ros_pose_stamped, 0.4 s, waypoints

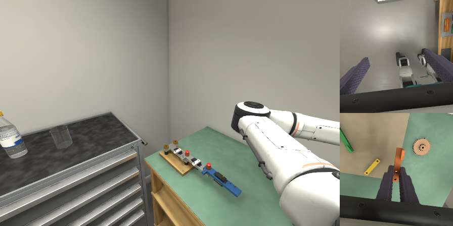R 8 -580 111, 2 6 -100, -5 100 6, 13. L 409 163 319, 0 0 -100, 0 -100 0, 128. Base. Head -40 25. Camera 141 -59 561, 70 -58 -42, -64 -77 0
right_pose: {position: {x: 0.0078, y: -0.5799, z: 0.1109}, orientation: {x: -0.022, y: 0.999, z: 0.032, w: 0.013}}
right_gripper: {position: 0.0135}
left_pose: {position: {x: 0.4092, y: 0.1632, z: 0.3188}, orientation: {x: -1.000, y: -0.001, z: 0.000, w: 0.001}}
left_gripper: {position: 0.1280}
base: {forward: 0.0000, left: 0.0000, turn_left: 0.000}
head: {pan: -0.696, tilt: 0.437}

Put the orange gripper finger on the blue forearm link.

right_pose: {position: {x: 0.1504, y: -0.5299, z: 0.1321}, orientation: {x: -0.010, y: 0.999, z: 0.032, w: 0.026}}
right_gripper: {position: 0.0000}
left_pose: {position: {x: 0.4093, y: 0.1633, z: 0.3187}, orientation: {x: -1.000, y: -0.001, z: 0.000, w: 0.000}}
base: {forward: 0.0001, left: -0.0001, turn_left: 0.000}
